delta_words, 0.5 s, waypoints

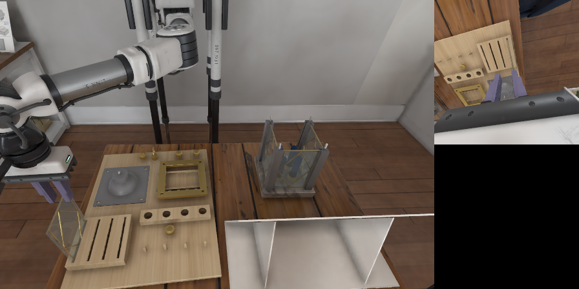R -322 431 305, 0 100 1, -99 0 -11, 23. Base. Camera 646, 2 67 74, 100 -3 0

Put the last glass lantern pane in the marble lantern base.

R left 16 down 7 near 8 tipaway 0 B500500500
